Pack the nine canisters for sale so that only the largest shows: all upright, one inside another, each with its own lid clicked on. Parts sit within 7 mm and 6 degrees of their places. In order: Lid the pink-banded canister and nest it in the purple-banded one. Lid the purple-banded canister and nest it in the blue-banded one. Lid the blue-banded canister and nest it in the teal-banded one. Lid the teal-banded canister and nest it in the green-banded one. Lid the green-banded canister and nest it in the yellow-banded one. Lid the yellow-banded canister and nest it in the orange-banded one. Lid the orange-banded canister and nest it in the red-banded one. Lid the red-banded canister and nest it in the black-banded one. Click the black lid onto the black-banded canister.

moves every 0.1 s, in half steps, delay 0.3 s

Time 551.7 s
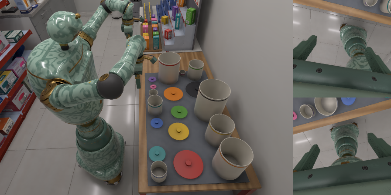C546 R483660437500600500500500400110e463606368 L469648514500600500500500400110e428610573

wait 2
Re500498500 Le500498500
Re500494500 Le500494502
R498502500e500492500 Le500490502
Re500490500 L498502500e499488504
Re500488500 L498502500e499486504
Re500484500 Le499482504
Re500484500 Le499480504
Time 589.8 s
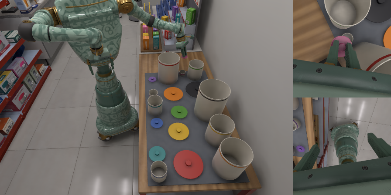C546 R429660460500600499408500462110e358592453 L567703555528594481443500418017e502657616

L497498493 B497502500
hold
L501500496 B499501500
hold
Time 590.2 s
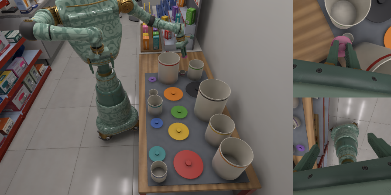C546 R430660463500600499408500462110e358592455 L567703555528594481443501418017e503657617

hold
hold
hold
L503504513500510500500
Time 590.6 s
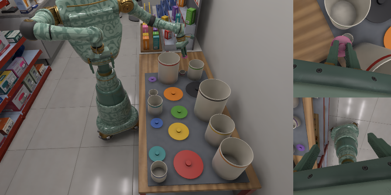C546 R430660463500600500408500462110e359592455 L568703555528594481443501418017e504657617

L508512527500522500500
L510520537500530500500
L509528539500534500500
L508536535500538500500
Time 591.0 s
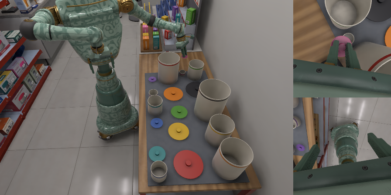C546 R430660463500600500408500462110e359592455 L568704556527594480439501421017e503657618

L508542528500538500500
L505546522500536500500
L502548517500538500500
L502550511500538500500
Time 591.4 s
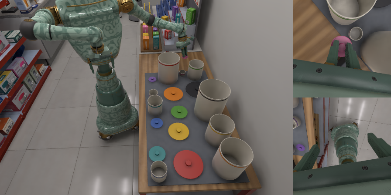C546 R430660463500600500408500462110e359592455 L570710564520594474421500439017e501657620

L501550506498538500500
L499552504500538500500
L498552501500538498500
L498552500500538498500
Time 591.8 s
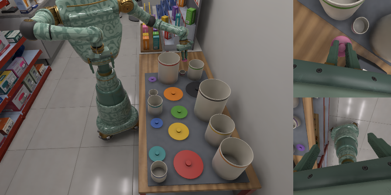C546 R430660463500600499408500462110e359592455 L571721567512594469407499463017e502658618

L500552500500536500500
L500552500500526500500
L500552500500514498500
L498538500500506498500
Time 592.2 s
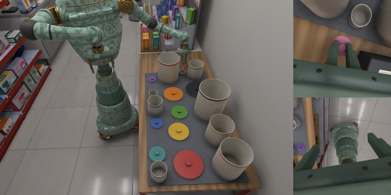C546 R430660463500600499408500462110e359592455 L570733567503594466401499490017e504660612

L500518500
L500506502
hold
L498502501
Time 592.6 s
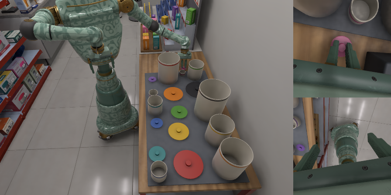C546 R430660463500600499408500462110e359592455 L570742567499594466400499500017e507662605

hold
hold
L500498500
hold
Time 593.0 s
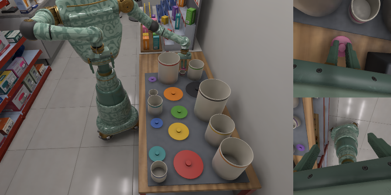C546 R430660463500600499408500462110e359592455 L570743567500594466400500500017e507663604

hold
L500500500
L500502500500500500510
L500502500500500500508
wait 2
L500498500498500500500
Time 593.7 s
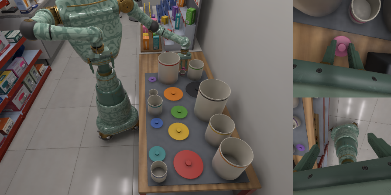C546 R430660463500600500408500462110e359592455 L570743567500594466400499500026e507663604

L500496502485500501500
L500494502473500500500
L500494502467500501500
L500494502465500500500
L500496502463500500500
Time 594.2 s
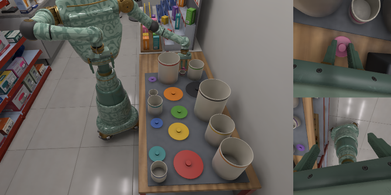C546 R430660463500600500408500462110e359592455 L570743567499593462400499500025e507663604

L500498500467500499500
L500500500480500499500
hold
L500500500
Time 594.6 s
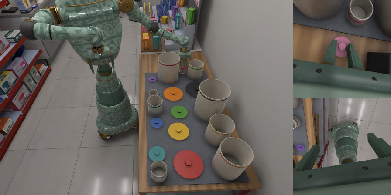C546 R430660463500600499408500462110e359592455 L570742568499581441400499500025e507664602

hold
L500500500500500500476
hold
hold
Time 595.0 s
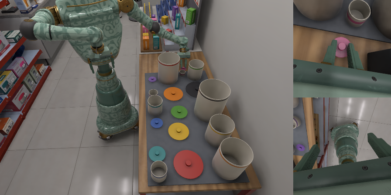C546 R430660463500600500408500462110e359592455 L570742567499575434400499500025e509663599

hold
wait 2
L497478497
L492456490500498500500
L482440473
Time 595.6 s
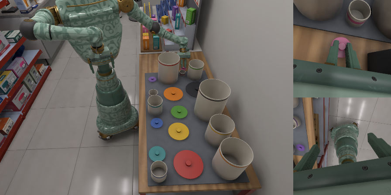C546 R430660463500600500408500462110e359592455 L570742567499575434400499500017e509663599

L474440453498498500500
L475456432498498500500
L481474422
L490492430
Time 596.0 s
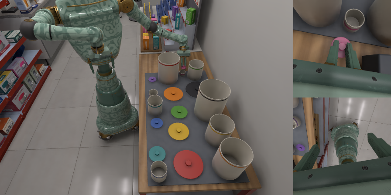C546 R430660463500600500408500462110e359592455 L569735565501575434400500499017e502665606

L496500448500498500500
L496500472
hold
hold
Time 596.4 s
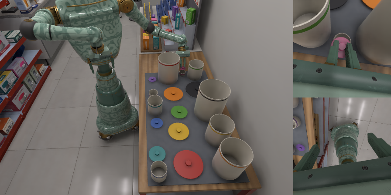C546 R430660463500600500408500462110e359592455 L565729550501575434400500498017e499667607

L500500500
hold
L500510500
L500518500500500502500
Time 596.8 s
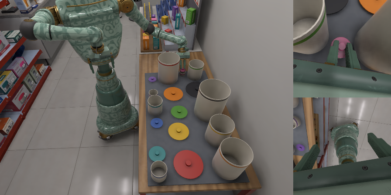C546 R430660463500600499408500462110e359592455 L564729547502575434400500497017e498668606

L500520500
L500514500
L500514500
L500514500
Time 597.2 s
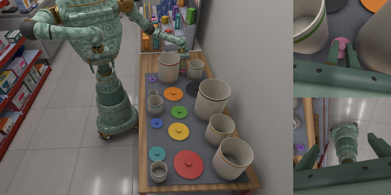C546 R430660463500600499408500462110e359592455 L564731547502575434400499497017e499668605

L498518500
L499524498
L499524498
L498522500
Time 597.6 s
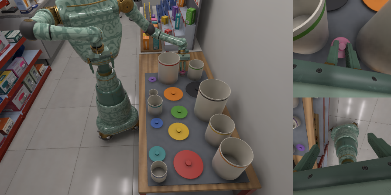C546 R429660463500600499408500462110e359592455 L565733547501575433400499497017e499669603

L500512502
L499502504
L499492504
L498482501
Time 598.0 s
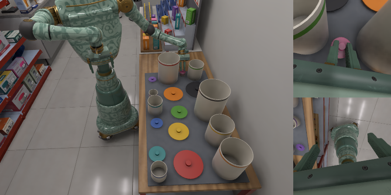C546 R429660463501600499408500462110e359592455 L565734546502574432400500497017e499669602

L498476500
L498480500
L500490500
hold
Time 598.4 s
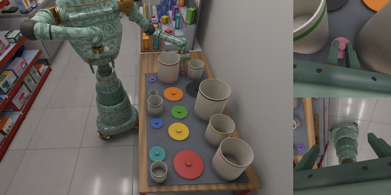C546 R430660463500600500408500462110e359592455 L565732547502575434400499497017e499668604

hold
hold
hold
hold
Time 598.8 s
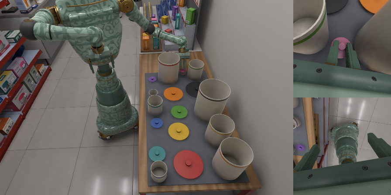C546 R430660463500600500408500462110e359592455 L565730547501575434400499497017e499668606

L500468500e497496512
L499434498e498488526
L499406496
L497394493500500500500
L498386491
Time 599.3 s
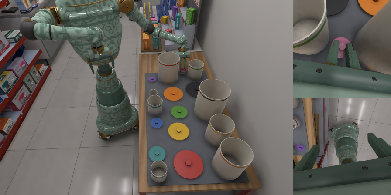C546 R430660463500600500408500462110e359592455 L565725547502575434400499496017e499668606

L498386489
L497386487500500500500
L496388483500498500500e528458521
L493392468498496501500e530462511
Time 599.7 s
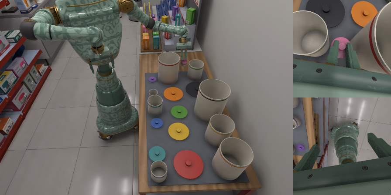C546 R430660463500600500408500462110e359592455 L565703545503575434400500496017e500661615

L489402452498494501500e535462500
L480426428500492500500e535468490
L470454409500490500500e536478478
L460482400500488500500e532490470
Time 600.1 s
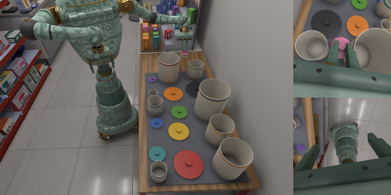C546 R430660463500600500408500462110e359592455 L564680540504575434400500493017e506653620

L453498401498486500500
L446512405498486500500
L439524410498486500500e518512457
L431534416498488500500e509526453
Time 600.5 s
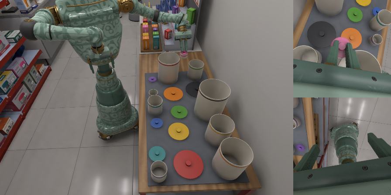C546 R430660463500600499408500462110e359592455 L558672521509575435401500485017e514647616

L427542424498488500500e496540448
L423550433498488500500e482554446
L421556441498488500500e466566445
L420562446500488500500e453572448
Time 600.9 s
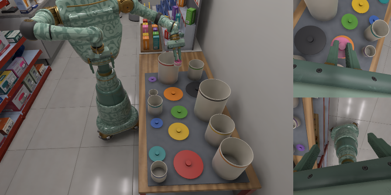C546 R430660463500600499408500462110e359592455 L545678502516575436403500476017e518649607

L421564453500490500500e441570451
L419570461500490500500
L419574467500490500500
L422576472498490500500
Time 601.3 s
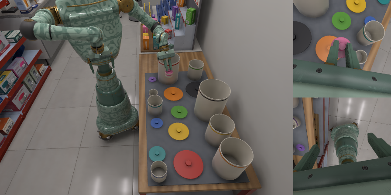C546 R430660463500600499408500462110e359592455 L528690490521575437405499468017e512661596

L425574476498490500500
L434566483500492500500
L449550488500494500500
L470530495
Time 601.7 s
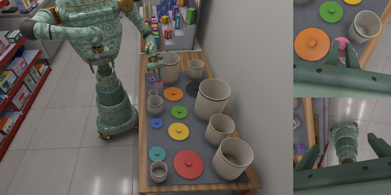C546 R430660463500600499408500462110e359592455 L512706483525575439408499461017e497674588

hold
hold
hold
hold
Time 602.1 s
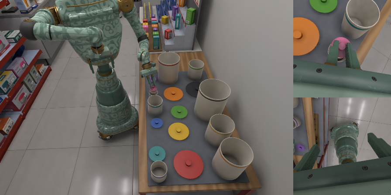C546 R430660463500600500408500462110e359592455 L503715481528575439409500458017e486680586

hold
L500508500
L500518502
L500528502
L500534502
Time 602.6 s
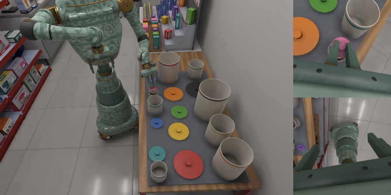C546 R430660463500600500408500462110e359592455 L503715481528575439409500458017e486680586

L500548500
L500556500
L500548502
L498532501
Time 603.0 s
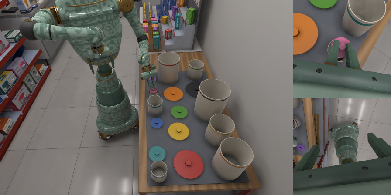C546 R430660463500600500408500462110e359592455 L503722481528575440409500458017e485680586

L498516501
hold
hold
hold
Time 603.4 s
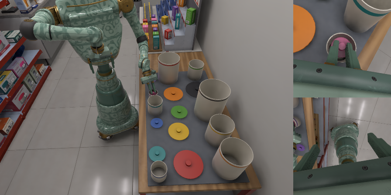C546 R430660463500600500408500462110e359592455 L502731481528575439409500458017e484680586

hold
L500502500
L502504500
hold
L500500500500500500510
L500500500500500500506
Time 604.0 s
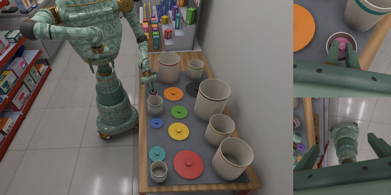C546 R430660463500600500408500462110e359592455 L503731481528575440409500458017e484681585

L500494502
L499470504502498500500
L499446512504496501512
L499444531505490503500
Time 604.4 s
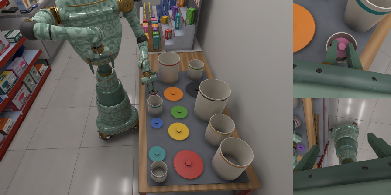C546 R430660463500600500408500462110e359592455 L503732481528575439409500458023e484681585

L500462553509482504500
L499484574513474507500e471504534
L500502588516470510500
L501510595518468510500
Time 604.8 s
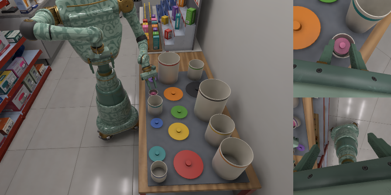C546 R430660463500600500408500462110e359592455 L503722485529577443412499453035e483680588

L501514595518468512500
L499518594515468514500
L500524597515468514500
L500534597515468514500
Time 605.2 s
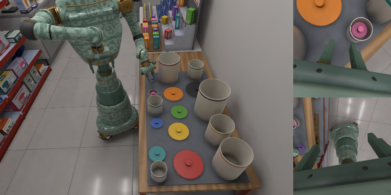C546 R430660463500600500408500462110e359592455 L503722503534585459423500436035e476681596

L499542592513468513500e467488537
L498544578511474513500
L499538557508480510500
L499522533
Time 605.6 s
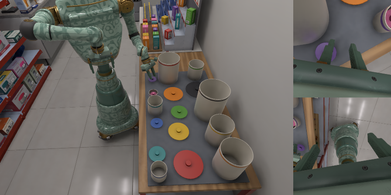C546 R430660463500600500408500462110e359592455 L503728523532592476440500420035e467680604

L499508512
hold
hold
L500514500
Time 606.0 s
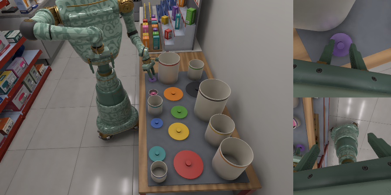C546 R430660463500600500408500462110e359592455 L503734533529594483449501414035e463678610

L500528500
L500530500
L500522500
L500514500
